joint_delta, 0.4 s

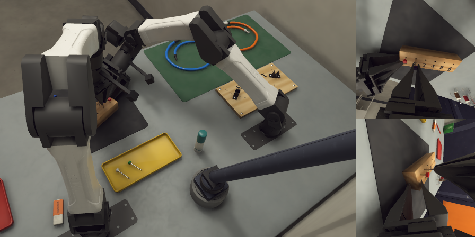R joints 32 58 60 41 30 25, 404 97 831, -31 83 -47, -15 45 88, 26. L joints 27 16 95 61 99 47, 366 135 874, 19 7 -98, -34 94 1, 9. Camera -139 265 1523, 43 -37 -82, -54 -84 9

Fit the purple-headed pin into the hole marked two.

R500500500500500500499 L499506529467498498512
